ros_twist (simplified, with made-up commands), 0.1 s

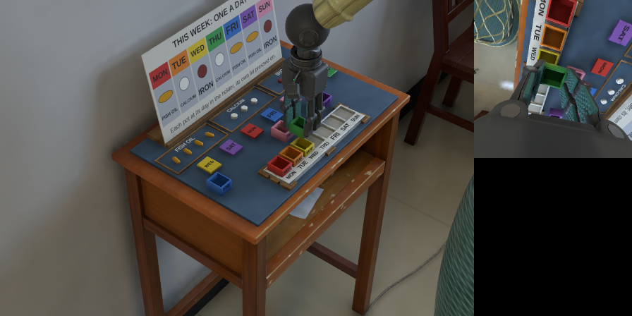R 613 -67 878, 0 0 -100, 100 6 0, 39. Camera -178 977 1929, 51 -55 -66, -74 -68 -1

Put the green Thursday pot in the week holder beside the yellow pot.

twist: {linear: {x: -0.045, y: -0.075, z: -0.025}, angular: {x: 0.00, y: 0.00, z: 0.00}}
gripper: {position: 0.031}
